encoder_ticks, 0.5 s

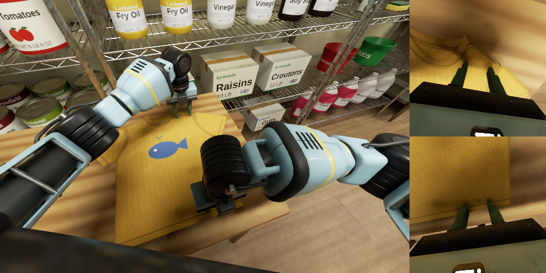R joints 105 14 -86 121 -103 97 80, 337 -1 825, 0 0 -100, 44 -90 0, 41. L joints 102 11 -54 50 54 -100 56, 670 164 823, 0 1 -100, 44 -90 0, 43. Torso joints 355. Base. Head 8 50. Camera 208 11 1251, 64 9 -77, 14 -99 0
3247,2207,1065,3428,874,3157,2956,41,3203,2176,1430,2621,2667,908,2682,43,355,0,0,2048,2139,2618

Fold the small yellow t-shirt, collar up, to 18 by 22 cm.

3241,2208,1057,3425,863,3151,2953,41,3196,2174,1429,2614,2663,918,2678,43,355,0,0,2048,2139,2618
